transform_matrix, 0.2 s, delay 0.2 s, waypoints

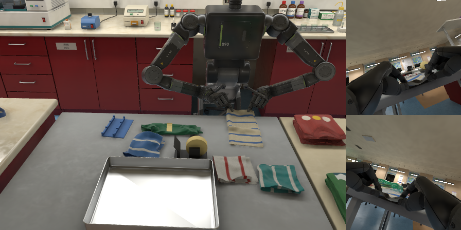R 328 -22 823, 71 54 -46, 55 0 84, 0, tips 15 39 125, 17 52 126, 7 44 65, -10 41 58, -21 40 52. L 327 66 823, 71 -53 -47, -55 0 -84, 0, tips 16 -39 126, 18 -52 126, 6 -43 65, -10 -40 58, -21 -40 52. Base. Camera 1567 -259 1520, -86 -3 -51, -3 100 0
right matrix: -0.447 0.549 0.706 0.328 0.844 -0.001 0.536 -0.022 0.295 0.836 -0.463 0.823; gripper: 0.000; thumb: 0.015 0.039 0.125; index: 0.017 0.052 0.126; middle: 0.007 0.044 0.065; ring: -0.010 0.041 0.058; little: -0.021 0.040 0.052
left matrix: -0.441 -0.547 0.711 0.327 -0.850 0.000 -0.527 0.066 0.288 -0.837 -0.465 0.823; gripper: 0.000; thumb: 0.016 -0.039 0.126; index: 0.018 -0.052 0.126; middle: 0.006 -0.043 0.065; ring: -0.010 -0.040 0.058; little: -0.021 -0.040 0.052
base: 0.000 0.000 0.000

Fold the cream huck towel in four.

right matrix: -0.394 0.675 0.623 0.328 0.845 0.000 0.534 -0.022 0.361 0.737 -0.571 0.853; thumb: 0.017 0.057 0.118; index: 0.020 0.035 0.119; middle: 0.007 0.045 0.063; ring: -0.010 0.041 0.057; little: -0.021 0.041 0.051
left matrix: -0.389 -0.674 0.628 0.327 -0.850 0.000 -0.526 0.066 0.355 -0.739 -0.573 0.853; thumb: 0.016 -0.058 0.119; index: 0.019 -0.035 0.119; middle: 0.006 -0.044 0.063; ring: -0.010 -0.041 0.057; little: -0.021 -0.042 0.051
base: 0.000 0.001 0.000
